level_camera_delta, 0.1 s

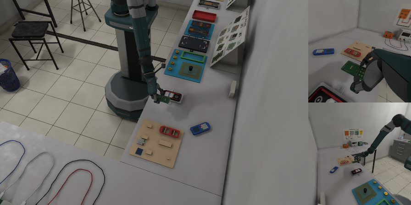R 52 1004 784, 52 84 -14, -26 0 -96, 24, tips 16 20 107, 17 73 108, 6 45 67. Base. Camera 1863, 1 80 60, 100 -1 0

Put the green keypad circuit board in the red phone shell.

R500500500500500500485t500503499i501496499m500500500 B447500500
